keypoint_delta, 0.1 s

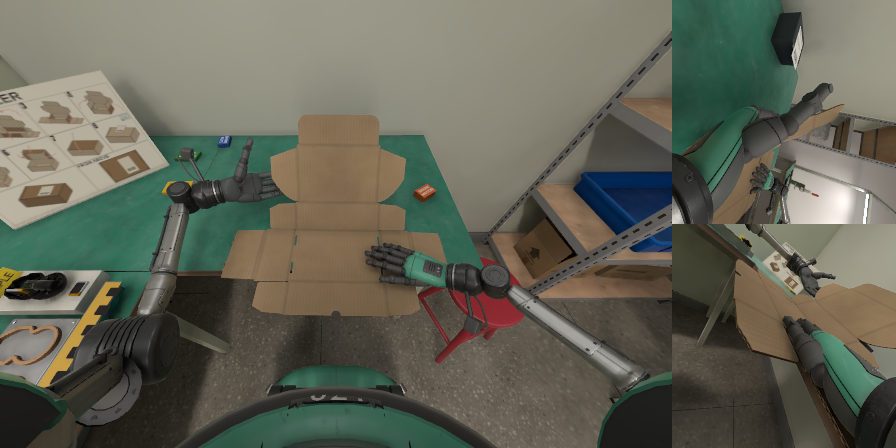R 158 564 249, -38 91 17, -82 -42 39, 31, tips 56 104 74, 27 144 95, 4 155 100, -18 146 96, -40 123 85. L -151 360 443, 91 -39 -11, -35 -61 -71, 35, tips 110 -54 64, 21 -106 124, 5 -102 126, -12 -103 122, -29 -104 102. Base. Head 0 46. Camera 1309, 0 79 62, 100 0 0

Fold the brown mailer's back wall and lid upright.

R496515502504498493526516483t498500501i500489511m498487514r500489511l500497503 L505481500501525468502514464t500499499i500501500m499496499r500496499l501499500 B500500500
